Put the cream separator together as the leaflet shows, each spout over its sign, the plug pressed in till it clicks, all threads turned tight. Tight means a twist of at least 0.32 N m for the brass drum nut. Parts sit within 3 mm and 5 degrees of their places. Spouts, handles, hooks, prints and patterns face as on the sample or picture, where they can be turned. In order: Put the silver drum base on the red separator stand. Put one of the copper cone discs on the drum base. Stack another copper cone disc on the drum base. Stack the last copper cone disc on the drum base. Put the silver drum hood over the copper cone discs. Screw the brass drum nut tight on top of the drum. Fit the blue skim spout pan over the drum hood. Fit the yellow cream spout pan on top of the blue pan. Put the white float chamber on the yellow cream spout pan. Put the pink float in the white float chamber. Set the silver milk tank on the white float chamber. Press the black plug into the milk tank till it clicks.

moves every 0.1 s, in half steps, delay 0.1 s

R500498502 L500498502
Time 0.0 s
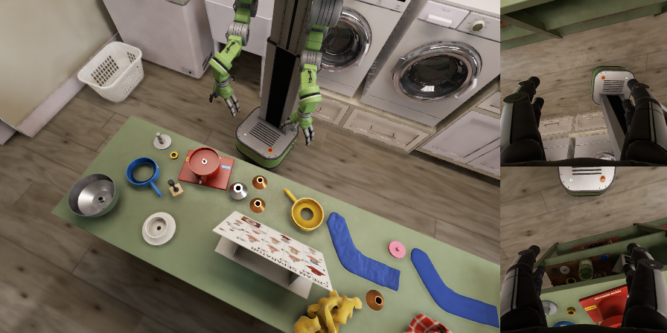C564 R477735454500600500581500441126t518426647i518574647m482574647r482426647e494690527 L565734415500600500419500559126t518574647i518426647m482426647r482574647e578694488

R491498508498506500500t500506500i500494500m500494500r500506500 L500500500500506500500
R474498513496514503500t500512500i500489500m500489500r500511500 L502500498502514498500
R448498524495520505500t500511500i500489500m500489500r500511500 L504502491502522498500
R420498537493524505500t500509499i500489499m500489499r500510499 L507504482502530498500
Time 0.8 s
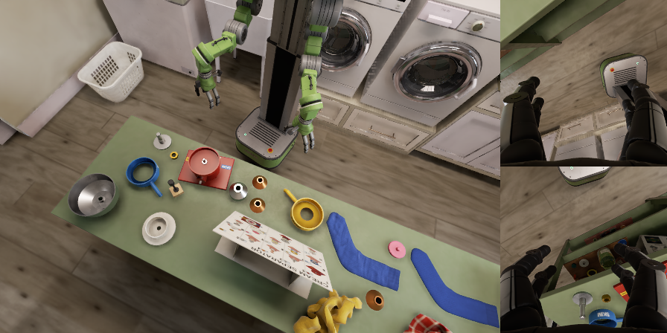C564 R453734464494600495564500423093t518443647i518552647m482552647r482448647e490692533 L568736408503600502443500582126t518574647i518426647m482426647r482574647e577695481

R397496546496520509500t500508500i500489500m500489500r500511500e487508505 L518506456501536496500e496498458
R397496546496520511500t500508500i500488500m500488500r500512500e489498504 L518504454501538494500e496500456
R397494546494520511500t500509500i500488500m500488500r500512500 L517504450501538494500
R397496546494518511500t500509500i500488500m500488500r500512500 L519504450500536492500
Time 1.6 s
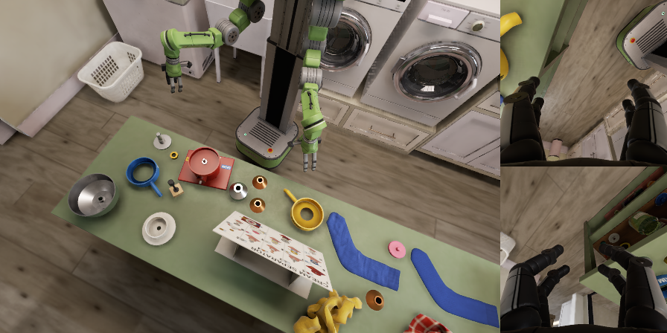C564 R408733482480597491540500408050t518465647i518530647m482530647r482469647e479694536 L576738386514599502492499600126t518574647i518426647m482426647r482574647e576694461

R397496546496518513500t500514496i500475492m500475492r500525492 L517498452497536486500
R396494544496518513500t500501500i500498500m500498500r500502500 L518496454495536487500
R398496543498520511500t500512498i500490497m500490497r500510497 L518496454496536489500
R396496544498520511500t500497502i500513504m500513504r500487504 L518496456496536489500
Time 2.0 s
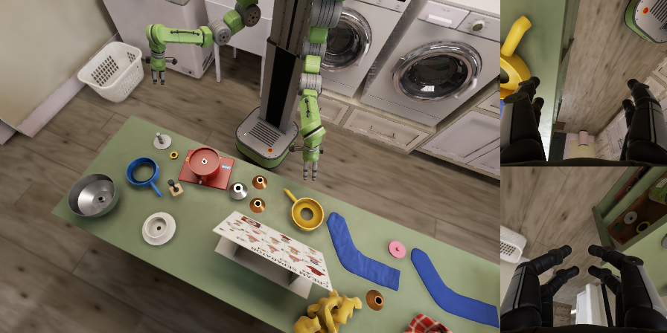C564 R386732491471595491527500404027t518474645i518517644m482517644r482483644e469693535 L580738375523597496518500598126t518574647i518426647m482426647r482574647e575696453

R396496544498522511500i500510502m500510502 L517498458496536489500
R396494542498522511500 L515498461494536491500
R398494541500524510500 L513498463495536493500
R400494541500526510500 L514498467495536493500
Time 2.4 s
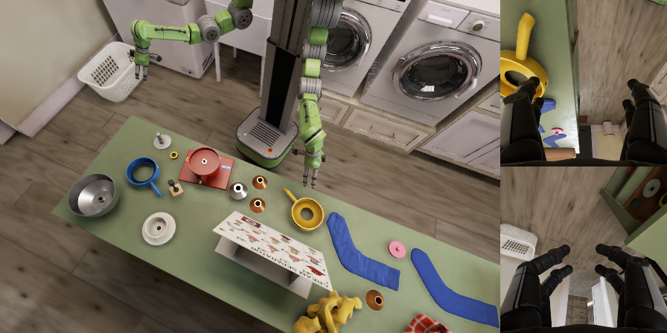C564 R364732500465593496511500401038t518473647i518527646m482527646r482473647e457690534 L583738366527595487543500590126t518574647i518426647m482426647r482574647e574697449

R419494534500526510500 L515498471494536491500
R447496520500522510500 L512498475495536493500
R475498509500514508500 L509498484495532495500
R492496501 L507498493495524497500
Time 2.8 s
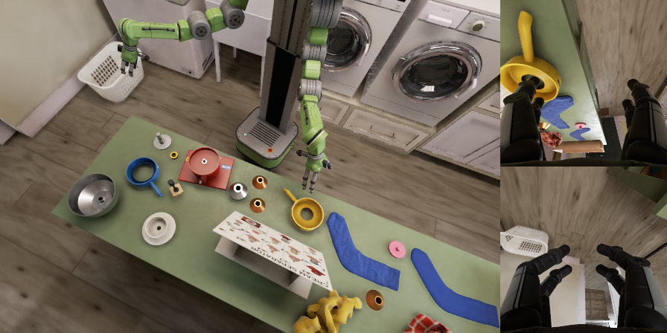C564 R348731507459591502494500400039t518472647i518528646m482528646r482472647e446685533 L585738359528593477565500576126t518574647i518426647m482426647r482574647e575699448

L506500499495514497500
L502500500498506498500
hold
hold
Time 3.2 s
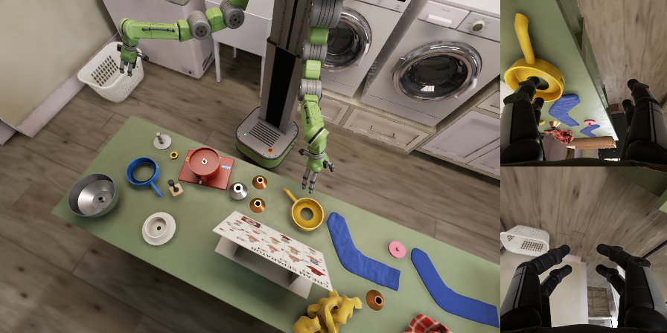C564 R348731507458591503493500400039t518472647i518528646m482528646r482472647e446685533 L586738358527592472572500570126t518574647i518426647m482426647r482574647e576701450

hold
R502498502
L503498504
R505496503
R505496503 L503498504
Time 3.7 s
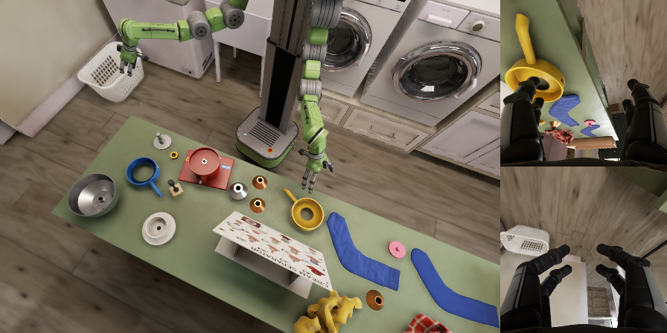C564 R348731507458591503493500400039t518472647i518528646m482528646r482472647e446685533 L586738358527592472572500570126t518574647i518426647m482426647r482574647e576701450

hold
hold
hold
B501502500
B504508500
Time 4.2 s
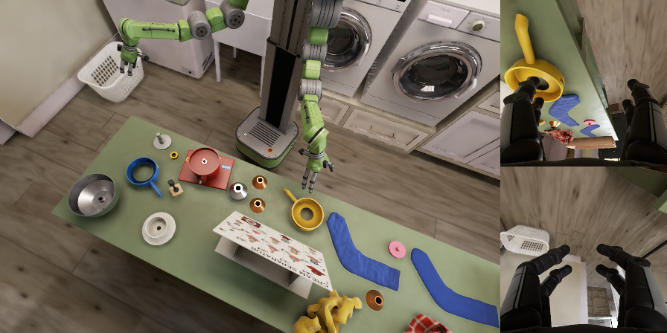C564 R348731507458591503493500400039t518472647i518528646m482528646r482472647e446685533 L586738358527592472572500570126t518574647i518426647m482426647r482574647e576701450

B508517499
B512526498
B515534498
B519541498
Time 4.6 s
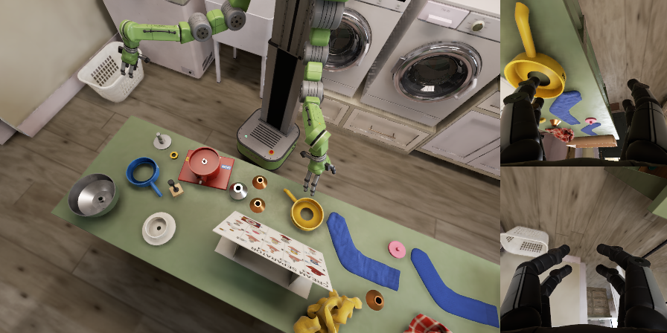C564 R351731502458591502493499400039t518472647i518528646m482528646r482472647e449685527 L588737353527592472572500569126t518574647i518426647m482426647r482574647e579701444

B522548498
B525553497
B526557497
B528561497
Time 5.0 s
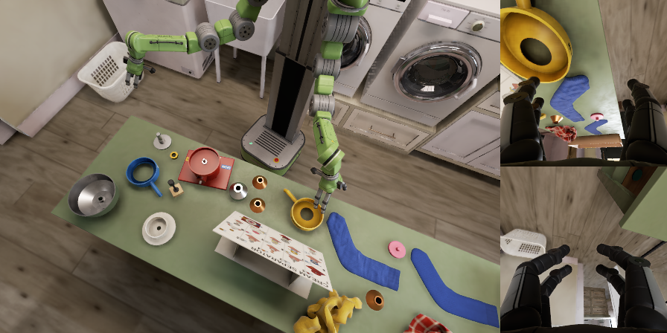C564 R362731484458591503492500400039t518472647i518528646m482528646r482472647e460685509 L598738333527592472572500569126t518574647i518426647m482426647r482574647e589701425

B529564497
B530565496
B530565496
B529564496
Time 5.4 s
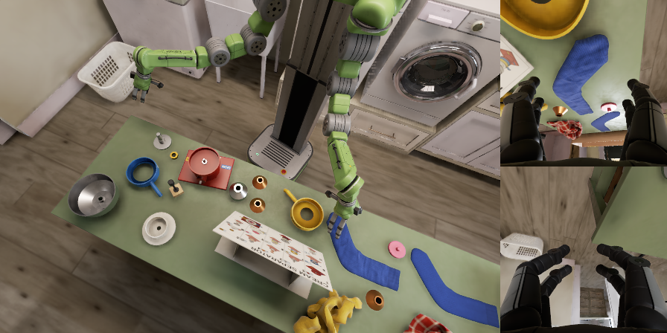C564 R375731461458591503491500400039t518472647i518528646m482528646r482472647e473685485 L610738308527592472573500568126t518574647i518426647m482426647r482574647e602701399

B528562497
B527558497
B525553497
B522548497
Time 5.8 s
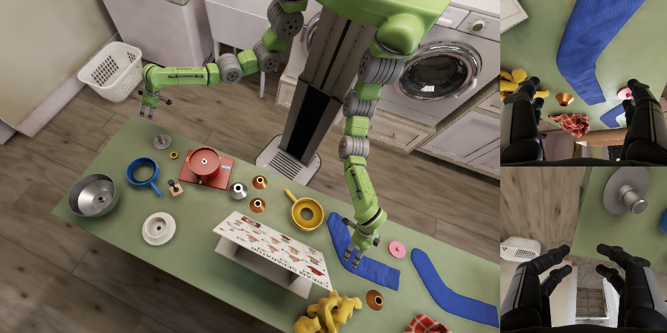C564 R389730437458591504490500400039t518472647i518528646m482528646r482472647e487685461 L622738281526592472574500568126t518574647i518426647m482426647r482574647e614701374

B519542498
B516535499
R499500506 B513527499
B509518499
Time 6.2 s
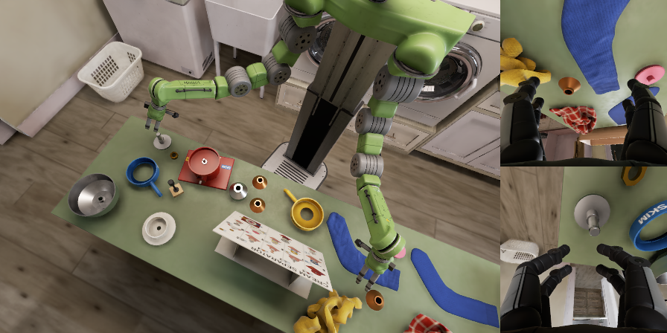C564 R398730420458591504490500401039t518472647i518528646m482528646r482472647e496685444 L630738263526592472574500567126t518574647i518426647m482426647r482574647e623701356

B505510499
hold
hold
hold
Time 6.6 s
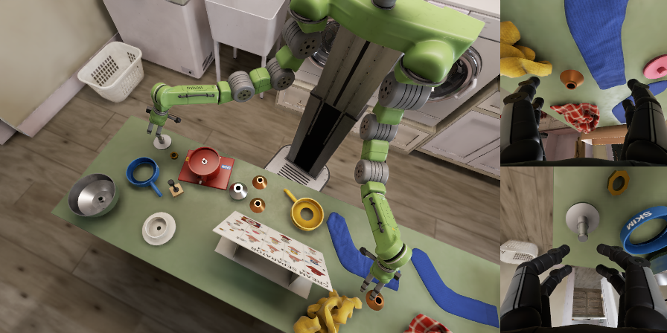C564 R400731415458591504489500401039t518472647i518528646m482528646r482472647e499685439 L632738258526592472574500567126t518574647i518426647m482426647r482574647e625701351

hold
hold
hold
R500516498
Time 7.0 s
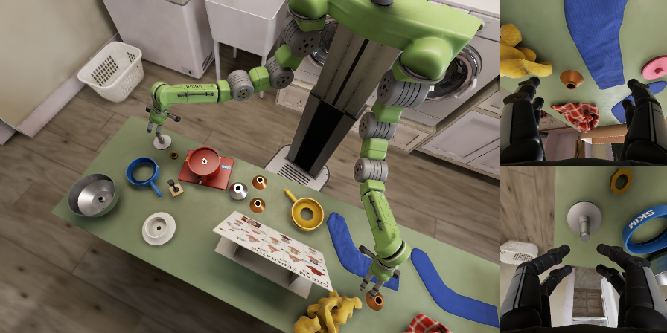C564 R400731416458591504489500401039t518472647i518528646m482528646r482472647e499685439 L632738259526592471574500567126t518574647i518426647m482426647r482574647e625701351

R494536499
R488552501
R482554502
R484544502
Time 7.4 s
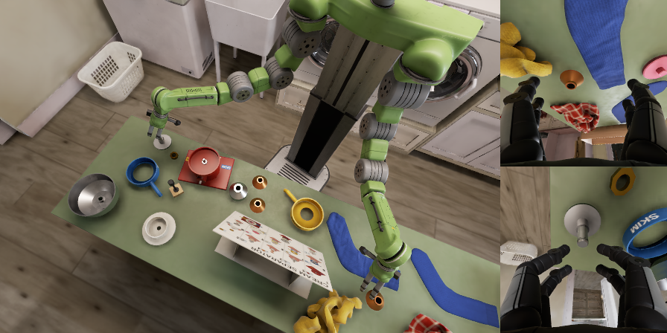C564 R398737415458591504489500401039t518472647i518528646m482528646r482472647e498686438 L632738258526592471574500567126t518574647i518426647m482426647r482574647e625701350

R488532503
R492522502
R495516503
R497506503
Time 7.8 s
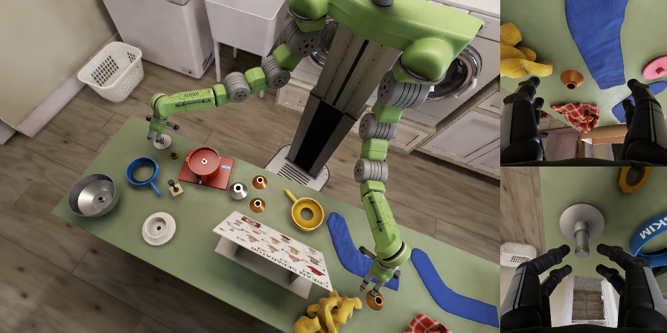C564 R395746416458591504489500401039t518472647i518528646m482528646r482472647e495686438 L632738258526592471574500567126t518574647i518426647m482426647r482574647e625701350

hold
hold
hold
Rt500506500i500495500m500495500r500506500
Rt500511500i500489500m500489500r500512500
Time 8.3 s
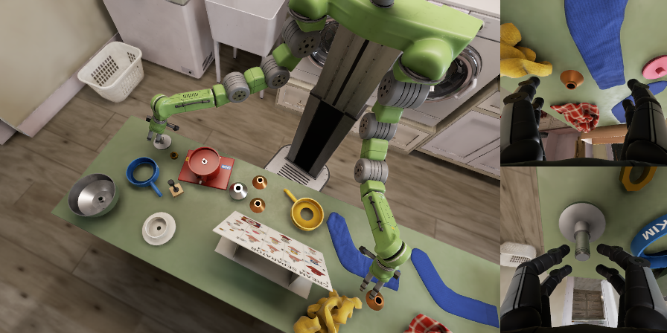C564 R395747416458591504489500401039t518472647i518528646m482528646r482472647e494686438 L632738259526592471574500567126t518574647i518426647m482426647r482574647e625701351

Rt500512500i500488500m500488500r500513500
Rt500511500i500488500m500488500r500512500
Rt500499500i500495500m500495500r500506500
Ri500501499m500495500r500504499
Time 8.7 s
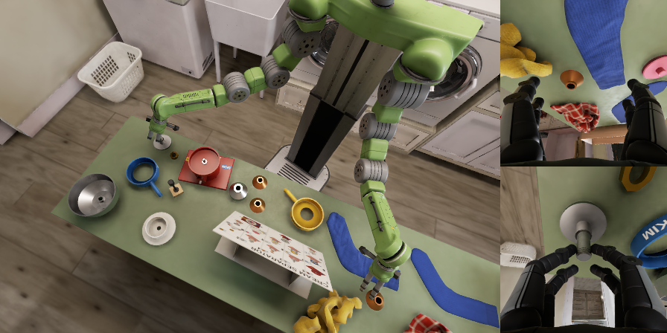C564 R395747416458591504489500401019t518483647i518518647m482516647r482485647e494686438 L632738258526592471574500567126t518574647i518426647m482426647r482574647e625701351

Rt500507497i500493497m500495498r500506497
Rt500516495i500485494m500487494r500514493
Rt500520492i500475489m500480489r500521489
Ri500473488m500482491r500518491
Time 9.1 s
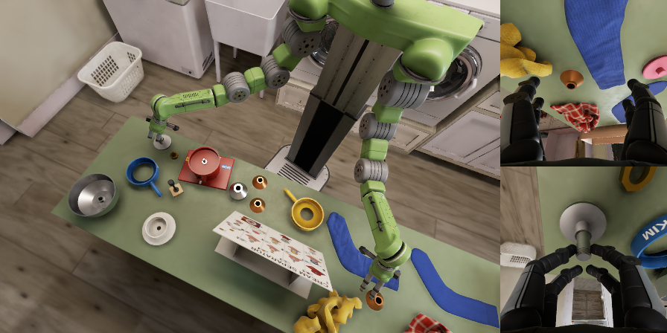C564 R395747416458591504489500401017t518484646i518517646m482509645r482493644e494686438 L632738258526592471574500567126t518574647i518426647m482426647r482574647e625701351

R504484501500498500500m500485492
R506462499500496500500
R518440490500490500500
R540424477500484500500
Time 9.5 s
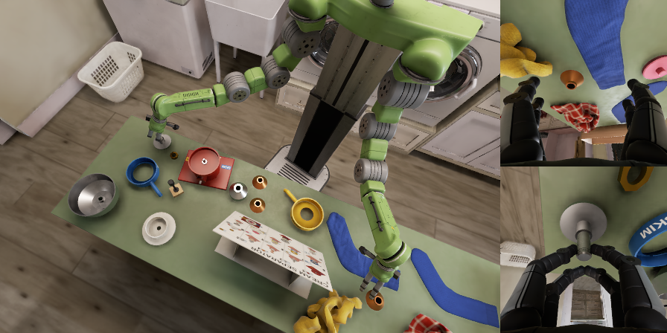C564 R395744416458591504491500400016t518485646i518517646m482507643r482496643e495686438 L632738258526592471574500567126t518574647i518426647m482426647r482574647e625701351

R560424466502478500500
R572428457502478500500
R578438454500478500500
R579442449500478500500
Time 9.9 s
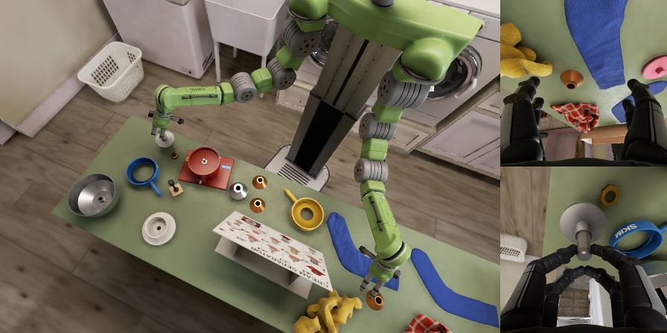C564 R405729409457590498504500400016t518485646i518517646m482507643r482496643e503687438 L632738259526592471574500567126t518574647i518426647m482426647r482574647e625701351

R579446449500480498500
R581450449500482498500
R583456450502482498500
R587460448502480498500
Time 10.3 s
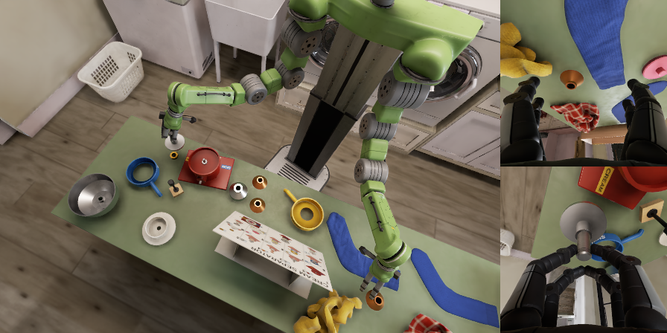C564 R422718398458590492519500402016t518485646i518517646m482507643r482496643e513687437 L632738258526592471574500567126t518574647i518426647m482426647r482574647e625701350

R588464447500480498500
R588472447500480498500
R588484447500478498500
R588496447500476498500
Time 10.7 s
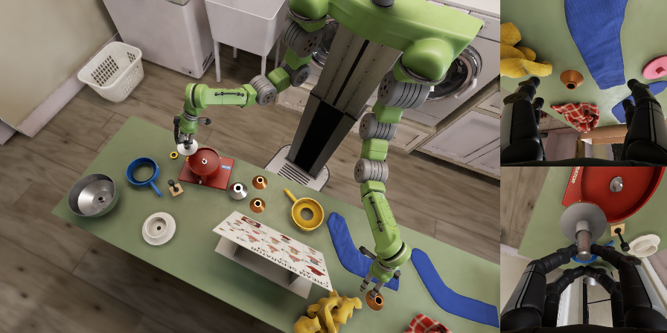C564 R440711387459590487532501405016t518485646i518517646m482507643r482496643e522687436 L632738258526592471574500567126t518574647i518426647m482426647r482574647e625701350

R574508456500478498500
R551522472500482498500
R526522486500488498500
R509512496
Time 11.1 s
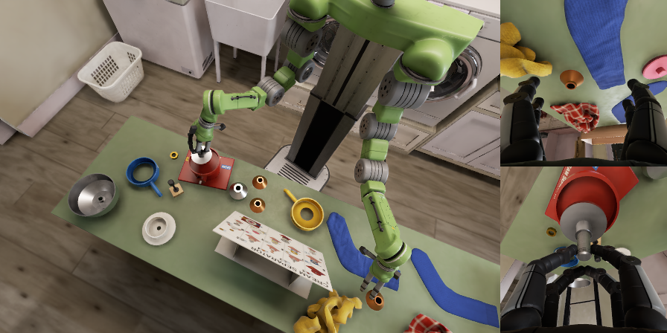C564 R455712377462590481546501411016t518485646i518517646m482507643r482496643e530689436 L632738258526592471574500567126t518574647i518426647m482426647r482574647e625701350

hold
hold
R501498504
hold
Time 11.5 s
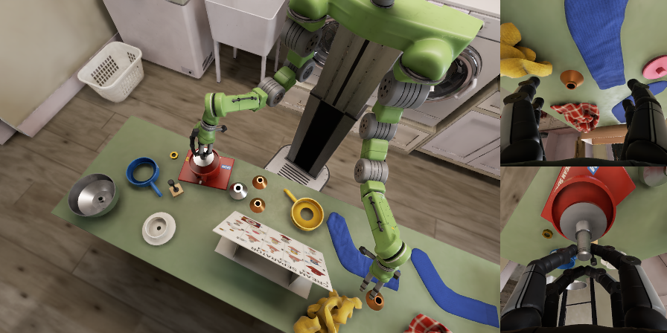C564 R456714376463591480548500413016t518485646i518517646m482507643r482496643e530690436 L632738258526592471574500567126t518574647i518426647m482426647r482574647e625701350

hold
R499500504
hold
hold
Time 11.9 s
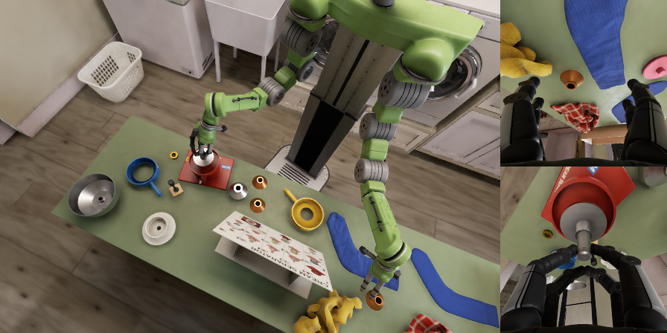C564 R456714376463591480548500413016t518485646i518517646m482507643r482496643e530690437 L632738258526592471574500567126t518574647i518426647m482426647r482574647e625701350

hold
R501516504e500516500 Le500498498
R501536504
R500538502
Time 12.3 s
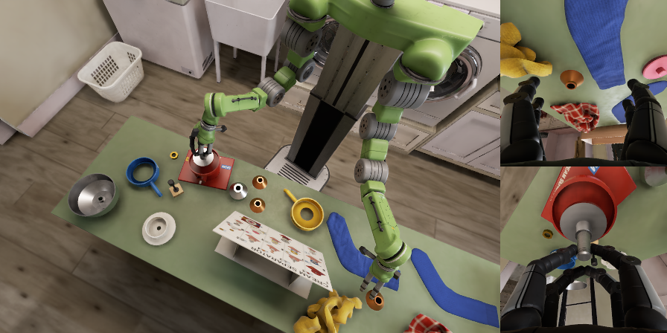C564 R455716377463591480548500413016t518485646i518517646m482507643r482496643e530691437 L632738258526592471574500567126t518574647i518426647m482426647r482574647e625701350

R500526502
R501520504
R501514504
R501508504
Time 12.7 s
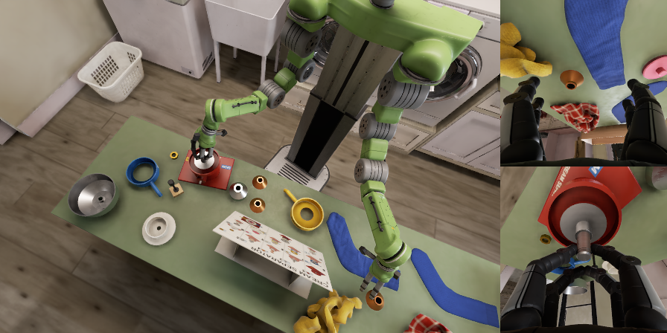C564 R455723377463591480548500413016t518485646i518517646m482507643r482496643e532695438 L632738258526592471574500567126t518574647i518426647m482426647r482574647e625701351

hold
R500498502498500500500
hold
hold
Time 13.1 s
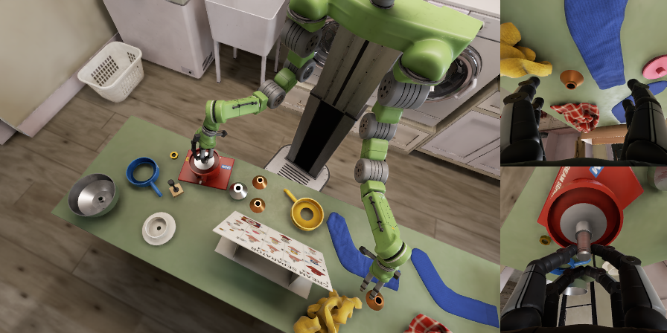C564 R455724377463591479548500413016t518485646i518517646m482507643r482496643e532695438 L632738258526592471574500567126t518574647i518426647m482426647r482574647e625701351

Rt500513495i500479492m500489495r500511495
Rt500504499i500493498m500496499r500504499
Rt500499500i500501500m500501500r500499500
Rt500499500m500501500
Rt500499499i500502499m500502499r500498499
R500500502t500498500i500502500r500498500
Rt500495500i500505500m500507501r500492501
Rt500489500i500510500m500515502r500483502
Rt500491500i500508500m500516503r500482503
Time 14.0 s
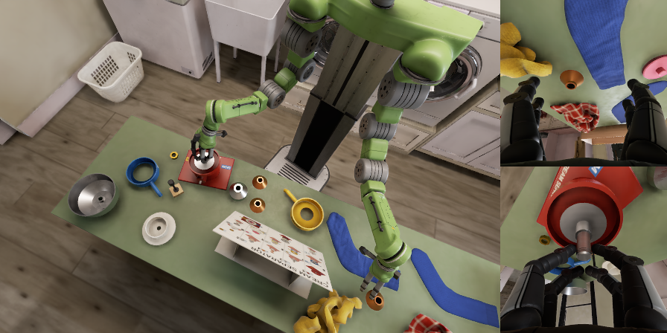C564 R455724377463590479548500413024t518481647i518521647m482510643r482492644e532695438 L632738258526592471574500567126t518574647i518426647m482426647r482574647e625701350

Ri500505500m500512502r500486502
Rm500507501
hold
R501496504r500498501
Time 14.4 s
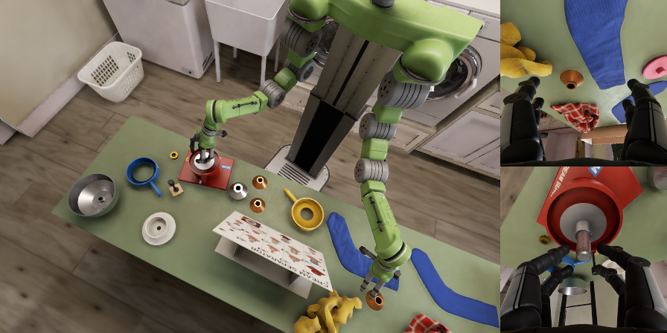C564 R455724377463590479548500413040t518472647i518528647m482526646r482474646e532695438 L632738258526592471574500567126t518574647i518426647m482426647r482574647e625701350

R505478505
R510458506r500499500
R510450508
R510458508
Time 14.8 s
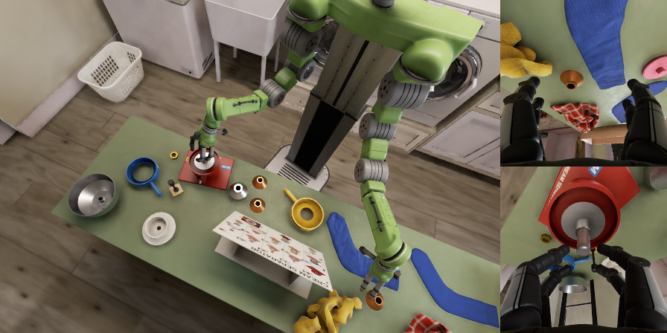C564 R456719377463590479548500413040t518472647i518528647m482527646r482472647e532694438 L632738258526592471574500567126t518574647i518426647m482426647r482574647e625701350

R505474505
hold
hold
hold
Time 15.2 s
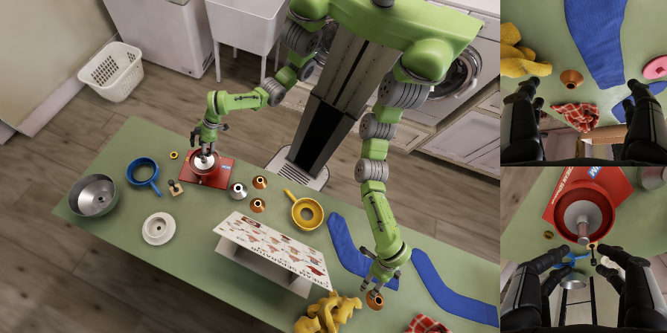C564 R457714378463590479549500413040t518472647i518528647m482527646r482472646e532691438 L632738258526592471574500567126t518574647i518426647m482426647r482574647e625701350

hold
hold
R507490496502494498500 L503500495498508498500t500494500i500506500m500506500r500494500
R513482487505488495500 L507502484495518497500t500489500i500511500m500511500r500489500
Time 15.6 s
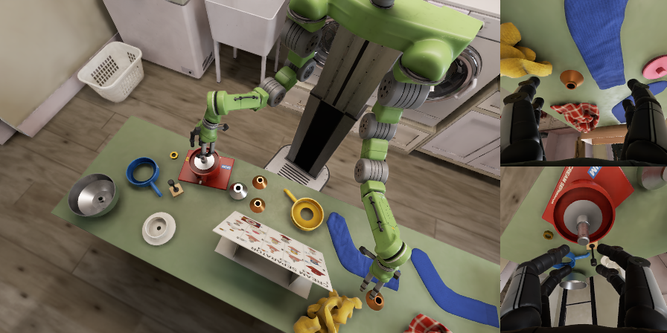C564 R457714378463591479549500413040t518472647i518528647m482527646r482472646e532691438 L632738258526592471575500566126t518574647i518426647m482426647r482574647e625701350

R523468474506482490500 L513508466493528495500t500489500i500512500m500512500r500488500
R529460465508480488500 L518514451490534494500t500491500i500511500m500511500r500489500
R526466470506482490500 L520518444488536494500t500493500i500511500m500511500r500489500
R518478481505486495500 L519520447488536494500t500494500i500511500m500511500r500489500
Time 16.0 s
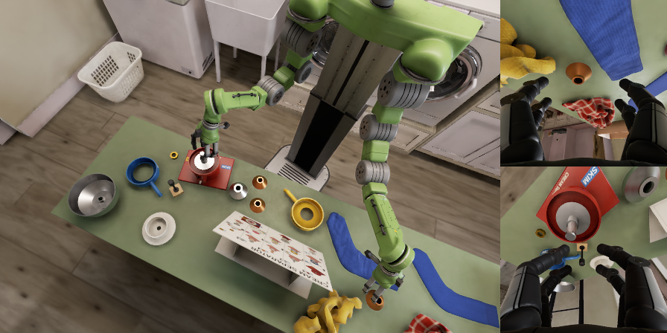C564 R462707371472594479560500420040t518472647i518528647m482527646r482472646e529685433 L634740250522590461587500549104t518560647i518441647m482441647r482559647e627702349

R509488494 L517522459491528496500t500495500i500511500m500511500r500489500
L511522475493518497500t500494500i500511500m500511500r500489500
R499500504500500498500 L506512488496510499500t500493500i500511500m500511500r500489500
L502502498t500492500i500511500m500511500r500489500
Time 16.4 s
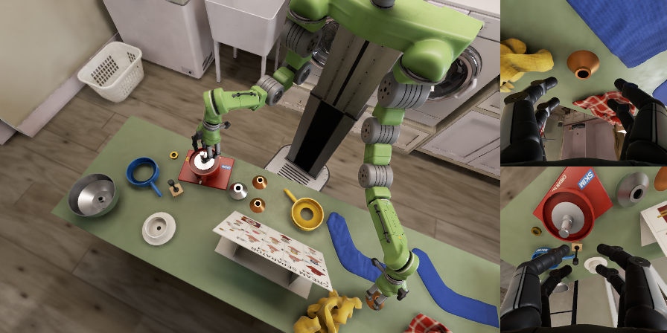C564 R464705369474594480563501422040t518472647i518528647m482527646r482472646e528682431 L637745241517587454594500533083t518553647i518454647m482454647r482546647e629702347

R499500504 Lt500491500i500512500m500512500r500488500
Lt500491500i500505500m500505500r500495500
Lt500491500i500505500m500505500r500495500
Lt500490500
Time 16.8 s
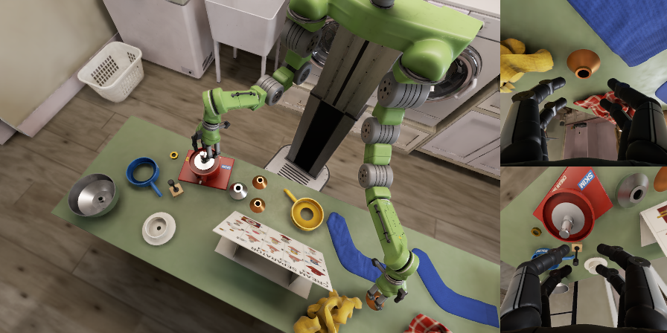C564 R464705370475595480563500422040t518472647i518528647m482527646r482472646e528682431 L637746241516587453595500532061t518542647i518465647m482465647r482535647e629702347

L499498504t500497500i500508499m500508499r500492499
L497496505t500486497i500523494m500523494r500477494
Lt500497500i500500499m500500499r500500499
Li500494501m500494501r500506501
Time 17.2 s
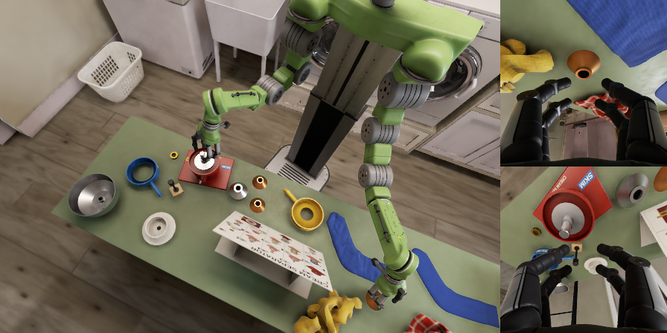C564 R464705370475595480563500422040t518472647i518528647m482527646r482472646e528682431 L637745241516587453595500533036t518530646i518478644m482478644r482522644e629703347

L500498502
hold
L503508497
L505526487
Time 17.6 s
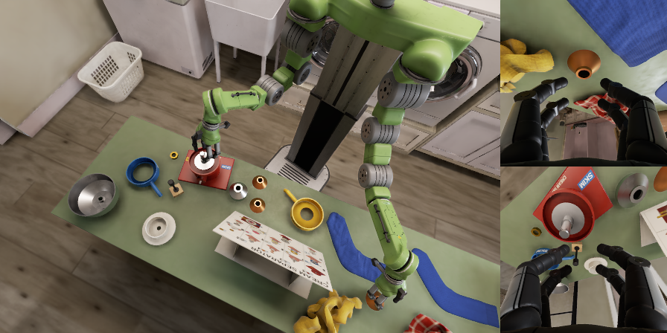C564 R464705370475595480563500422040t518472647i518528647m482527646r482472646e528682431 L637745241516587453595500533048t518532647i518468647m482468647r482532647e629703347

L508538480
L509540477498500500500
L508532482
L506524488
